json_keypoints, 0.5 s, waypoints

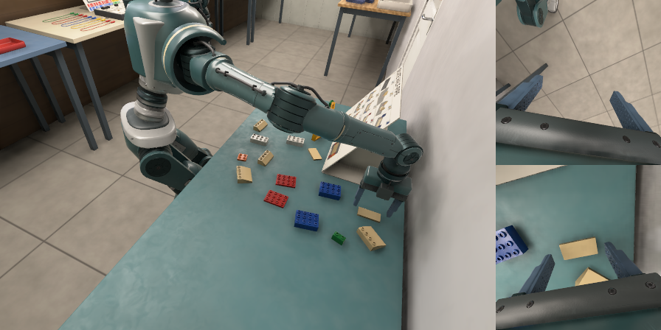R 412 -641 37, 0 0 -100, 65 -76 -1, 82. L 273 420 153, 0 0 -100, 0 100 0, 110. Base. Camera -164 -939 632, 36 66 -66, 90 -43 5
{"right": {"points": [412.8, -641.4, 157.2, 379.2, -602.2, 37.5, 445.5, -679.7, 36.9]}, "left": {"points": [272.9, 419.9, 273.0, 272.8, 484.8, 152.9, 273.1, 354.8, 153.0]}, "base": [0.0, 0.0, 0.000]}

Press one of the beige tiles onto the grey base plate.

{"right": {"points": [409.8, -640.5, 134.3, 380.5, -607.7, 14.0, 439.0, -676.1, 14.7]}, "left": {"points": [272.9, 419.9, 273.2, 272.8, 484.8, 153.2, 273.0, 354.8, 153.2]}, "base": [-0.2, 0.1, 0.000]}
